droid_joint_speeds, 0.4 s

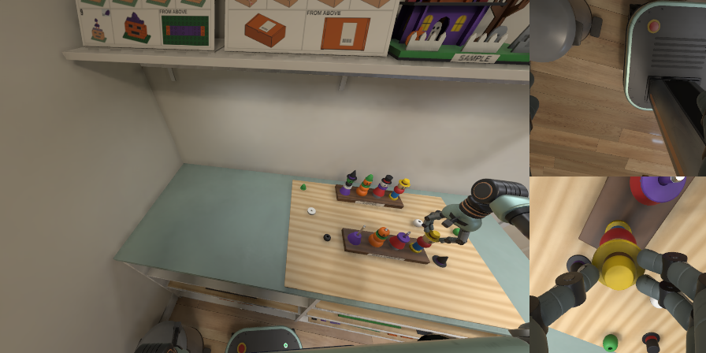R joints 1 68 74 69 -85 -36, 400 -644 967, 0 0 -100, 93 36 0, 30, tips 0 -24 146, 12 23 147, -12 23 146. L joints -52 4 121 2 -70 92, 124 249 761, 0 0 -100, -1 -100 0, 126, tips 0 75 145, 12 -74 147, -12 -74 147. Torso joints 805. Base. Camera 132 -6 1569, 70 -4 -71, -5 -100 0

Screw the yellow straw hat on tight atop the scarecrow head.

[0.00, 0.00, 0.01, -0.01, 0.00, -2.11, 0.76, 0.000, 0.000, 0.000, 0.000, 0.000, 0.000, 0.000, 0.000, 0.000, 0.00, 0.00, 0.00, 0.00, 0.00, 0.00, 0.00, 0.000, 0.000, 0.000, 0.000, 0.000, 0.000, 0.000, 0.000, 0.000, 0.000, 0.000, 0.000, 0.000]
